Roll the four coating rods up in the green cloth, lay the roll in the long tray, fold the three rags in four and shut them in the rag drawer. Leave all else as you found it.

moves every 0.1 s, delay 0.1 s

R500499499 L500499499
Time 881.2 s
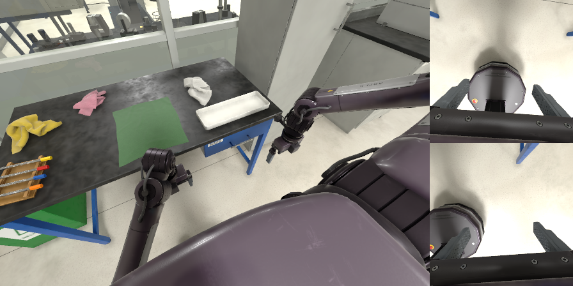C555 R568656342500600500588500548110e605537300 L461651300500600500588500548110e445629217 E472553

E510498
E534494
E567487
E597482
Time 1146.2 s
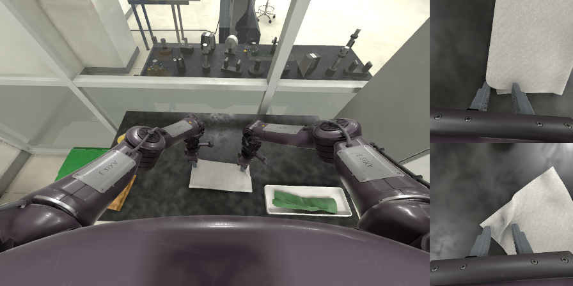C560 R537707333500599490444491418036e571586298 L471707340500598482494482402036e452592296 E500558

hold
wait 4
R499497499 L499496497
R499494500 L498494498
R500491500 L497491498
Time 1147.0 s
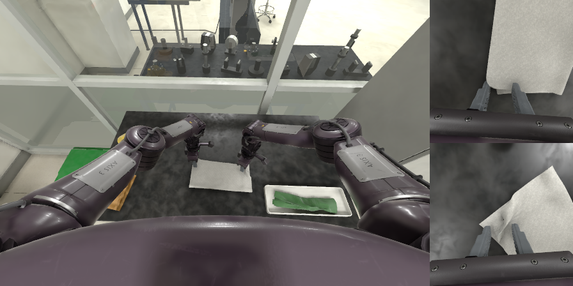C560 R536706333500599490444491418036e571586298 L471707340500598482494482402036e451591296 E500558

R501488500 L498487498
R501486500 L497485498
R500485500 L497484497
R501486499501503499500 L496485496501500500500
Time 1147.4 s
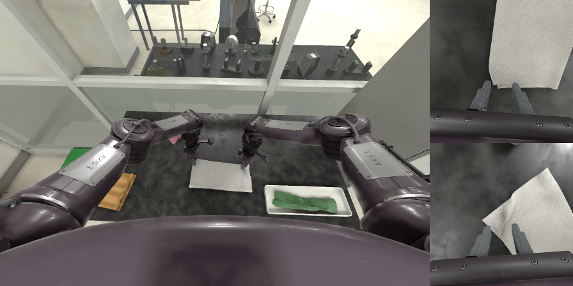C560 R537701334500599490444491418036e574582299 L471701341500598483494483402036e443587299 E500558

R502486499502506499500 L494486497502500500500
R503487497502509500500 L490488495504499500500
R505487496503512500500 L487488492505499500500
R507488494503513499500 L483488488505499500500
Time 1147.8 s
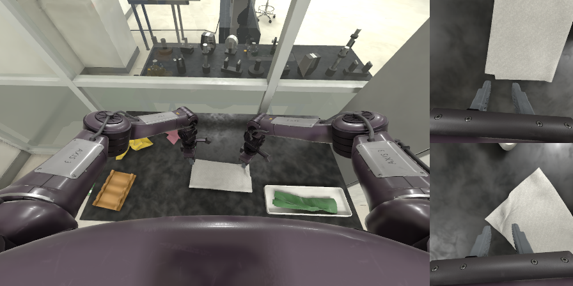C560 R538695333499600493433495426036e581579297 L467696339500599488495488401036e429582300 E500558

R508488493503512499500 L480489486505499500500
R510489491503512499500 L476490482505499500500
R510489490503512500500 L475490481504499500500
R510491490502511500500 L475492481504499500500
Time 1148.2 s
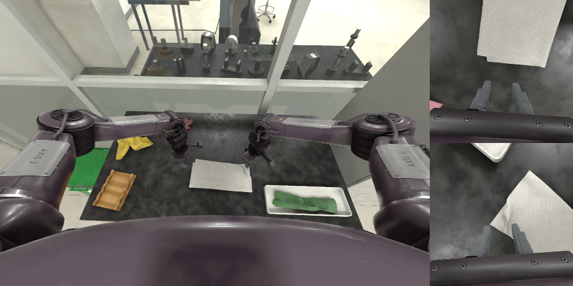C560 R542691331500600498421498438036e588578295 L458692333500600495496495400036e415579298 E500558

R510493491502509499500 L477494482504500500500e473491489
R507495493501507499500 L483496487
R504497496501504500500 L490497492501499500500
R502499498 L496499496
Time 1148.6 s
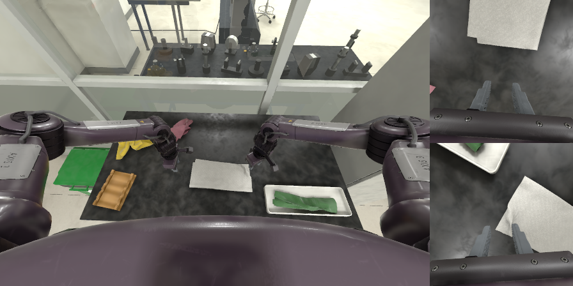C560 R546688328500600500414500449036e595576292 L450689327500600500497500400036e402575293 E500558

R501499498500501500500 L498500498500500500500
hold
hold
B499500500
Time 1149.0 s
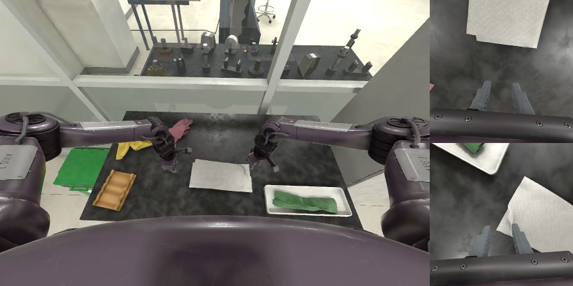C560 R546688327500600500413500450036e596576291 L449689327500600500497500400036e400574292 E500558

B493500500
B480500500
B466500500
B455500500
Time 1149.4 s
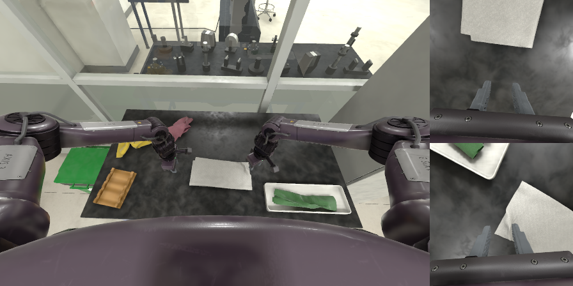C560 R546688326500600500414500450036e596576289 L449690325500600499497499400036e400574290 E500558

B446500500
R500499497 B441500499
B440500499
B443500500
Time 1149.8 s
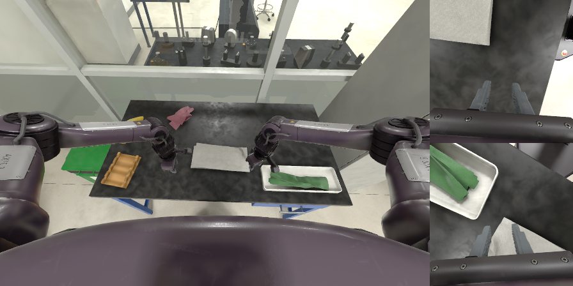C560 R546688327500600501414501450036e596576295 L449689326500600500497500400036e400574296 E500558

B450500500
B459500500
B470500500
B484500500
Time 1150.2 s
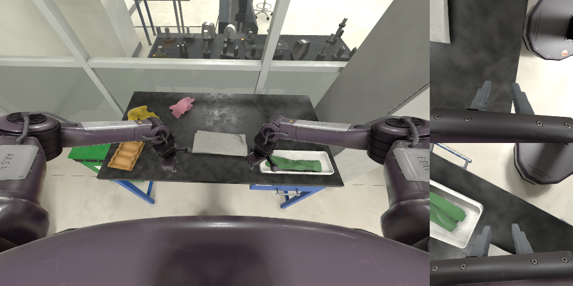C559 R546688329500600501414501450036e595576293 L449689328500600500497500400036e401575294 E500558

hold
hold
hold
hold
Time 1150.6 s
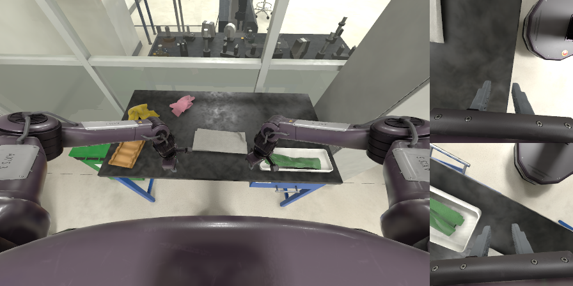C560 R546688328500600500414500450036e595576291 L449690327500600500497500400036e401575292 E500558

hold
hold
hold
hold
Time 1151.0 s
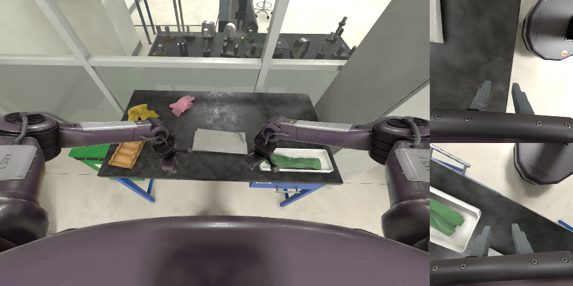C560 R546688328500600500414500450036e596576292 L449689327500600500497500400036e400574292 E500558

R500500501
hold
R501499498500501500500
R503499494501502500500
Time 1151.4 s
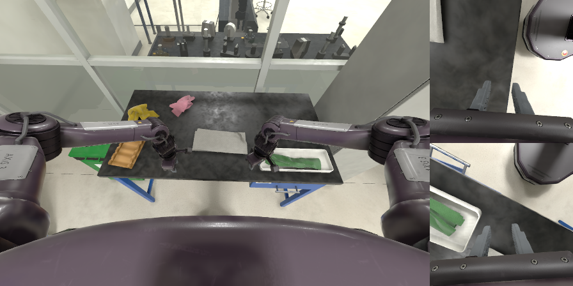C560 R546688327500600500413500450036e596576291 L449689327500600500497500400036e401574292 E500558

R507499490502505501500
R511499486503509501500
R516499482504512501497
R518500479504515502500
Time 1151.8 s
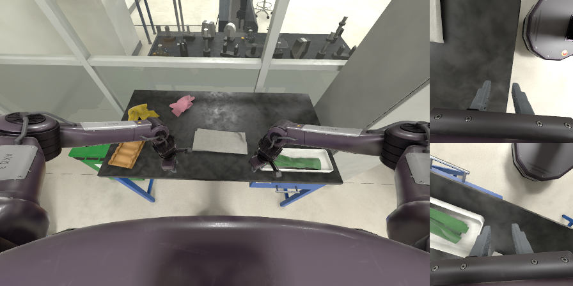C560 R550688323499600504409501459036e600576287 L449689327500600500497500400036e401574292 E500558

R519500477504516502500
R519500478505516502500
R519500479505516502500
R519499481504516502500
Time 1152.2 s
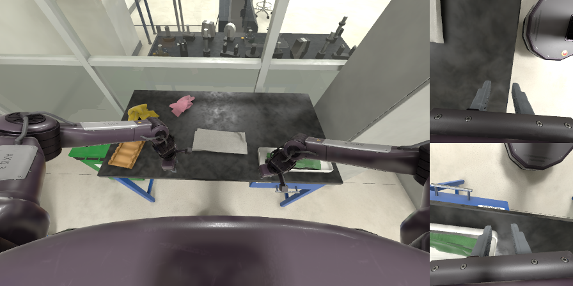C560 R559688313498599512401500486033e613574273 L449689327500600500497500400036e400574292 E500558

R518499483505516502500
R517500484505516502500
R517500485505516502497
R517500487505516503500
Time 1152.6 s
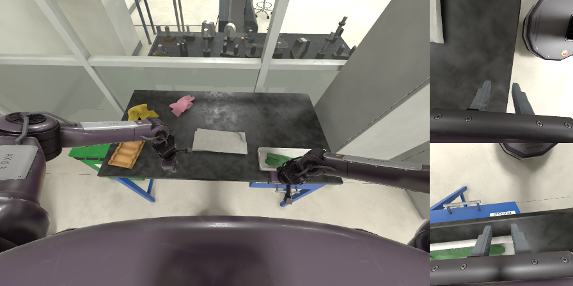C560 R567688307499598519400497508033e619573265 L449689327500600500497500400036e400574292 E500558

R516501488505515504500
R516502489505515505500
R516503489505515506500
R515504490505514506500
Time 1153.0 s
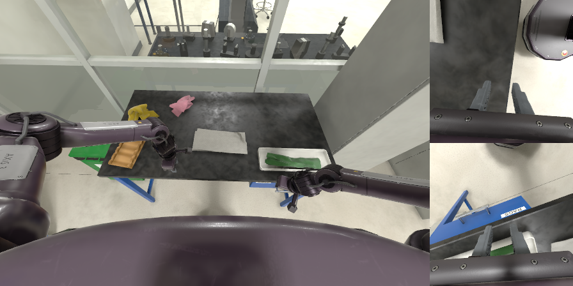C560 R574689302498596526406489531030e624570255 L449689327500600500497500400036e400574292 E500558

R515505490506514506500
R515507490506515506500
R515508491506515506500
R515508492506515506500
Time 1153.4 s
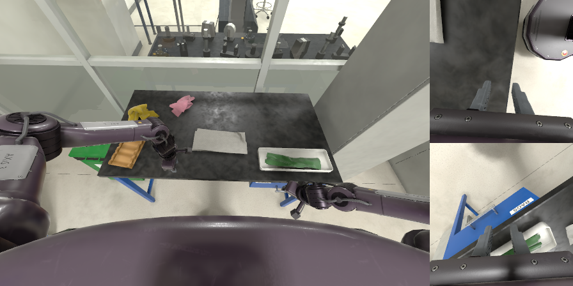C560 R581692298496594535417477550030e626567247 L449689327500600500497500400036e400574292 E500558

R515509492505514506500
R514510493505514506500
R513511494506515506500
R512511494506515506500
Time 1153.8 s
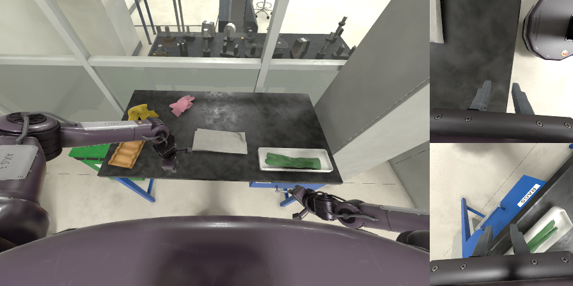C560 R588696295496590544433465565030e626568245 L449689327500600500497500400036e400574292 E500558

R511512496505515506500
R510513497505515506500
R509513499506514506500e494516508
R509515501506513507500
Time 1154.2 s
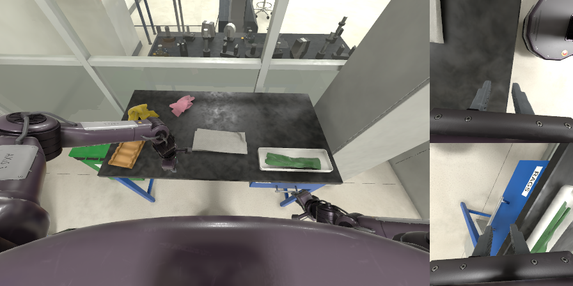C560 R594703294499585553456452576030e624575246 L449689327500600500497500400036e400574293 E500558

R508517503506513508500
R507521503505513509500
R506524506505513510500
R506527509506513509500
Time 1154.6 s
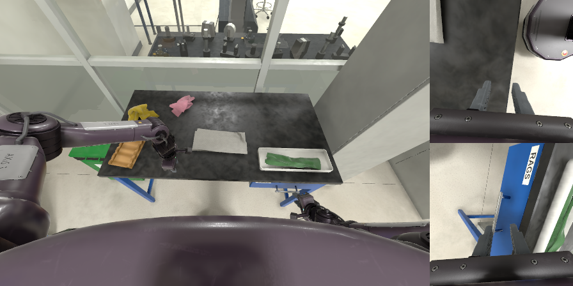C560 R597711296498581559476442578030e621582248 L449689327500600500497500400036e400574292 E500558

R505528509506512508500
R504526508505511508500
R503521507504509506500
R501513505503506504500
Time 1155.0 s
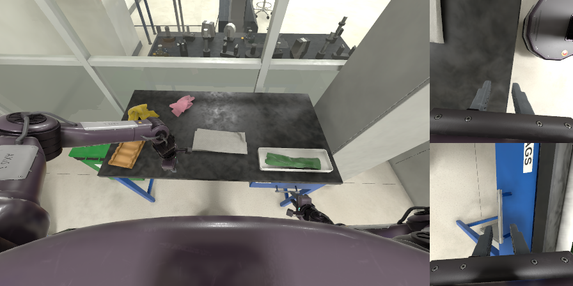C560 R599725301499575566500434575030e611598249 L449689327500600500497500400036e400574292 E500558

R500506502
R500502499500501500500
R500500499
R500499499500500500500
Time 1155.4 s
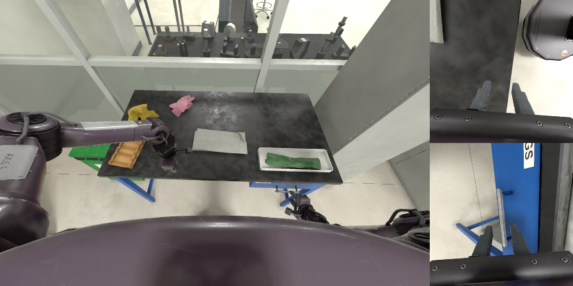C560 R600727301500574567503433574030e610601248 L449689327500600500497500400036e400574292 E500558

hold
hold
R499500501
R499501502
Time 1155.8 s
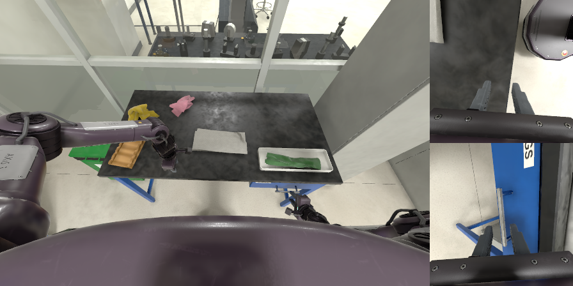C560 R600727302499574567503433574030e610601248 L449689327500600500497500400036e400574292 E500558

R499503504
R499505505
R499507506
R498508507
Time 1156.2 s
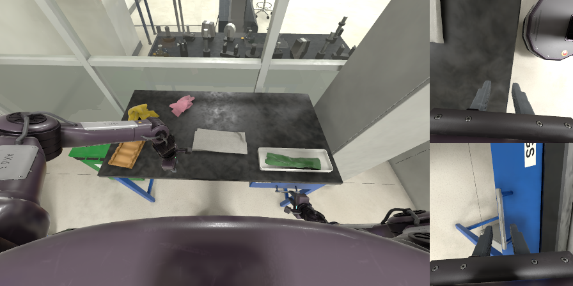C560 R600729304499574567503433574030e608602249 L449689327500600500497500400036e400574292 E500558

R499508508
R499507508
R499507508
R499508508
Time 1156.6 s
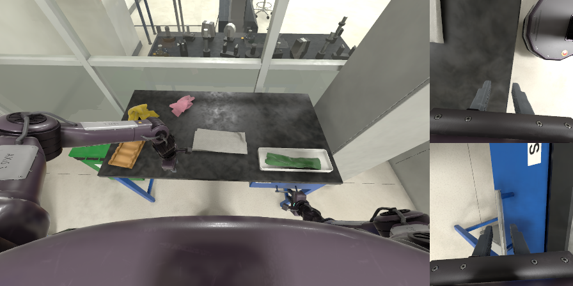C560 R599733307499574567503433574030e604606250 L449689327500600500497500400036e400574292 E500558

R499507507
R499505506
R499504504
R499502502
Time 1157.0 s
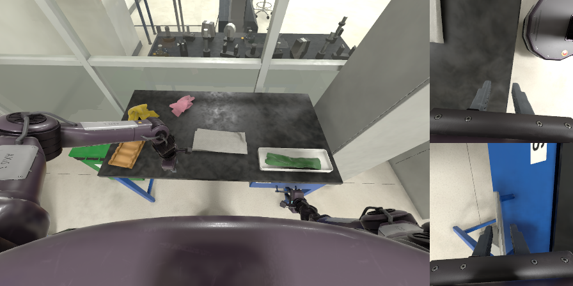C560 R599736311499574567503433574030e599610251 L449689327500600500497500400036e400574292 E500558

hold
R500499499
hold
hold
R500499499500500500470
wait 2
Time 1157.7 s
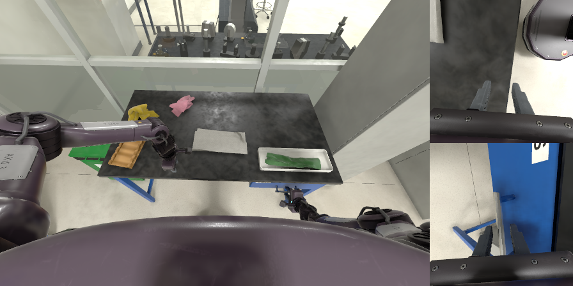C560 R599736311499574567503433574025e598611251 L449689327500600500497500400036e400574292 E500558

hold
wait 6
R500499501
hold
hold
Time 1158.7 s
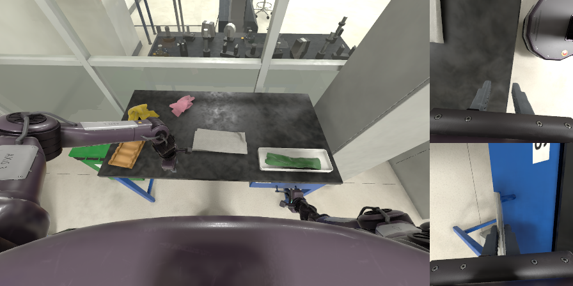C560 R599737311499574567503433574010e598611251 L449689327500600500497500400036e401574293 E500558

R500499500
R500499499
R500499496
R499499493
